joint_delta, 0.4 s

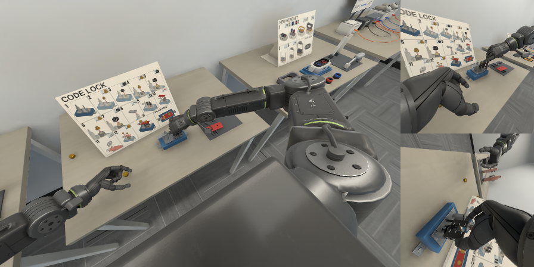R joints 67 59 -93 115 59 -26 -36, 493 -138 104, 56 0 -83, 0 100 0, 28, tips 12 11 105, 13 64 106, 6 38 53, -9 36 47, -18 35 43. L joints 75 69 -115 125 72 -4 52, 374 103 123, -26 -72 -64, -94 34 0, 25, tips 13 -14 104, 13 -66 106, 5 -36 62, -9 -34 56, -18 -33 50. Torso joints 760. Base. Camera 114 -37 619, 48 -29 -83, -52 -86 0

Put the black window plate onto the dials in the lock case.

R499498499497501501498485t503516498i502484497m500500500r500500500l500500500 L501499499499501500500501t500500500m500500500r500500499l500500500 B500500500
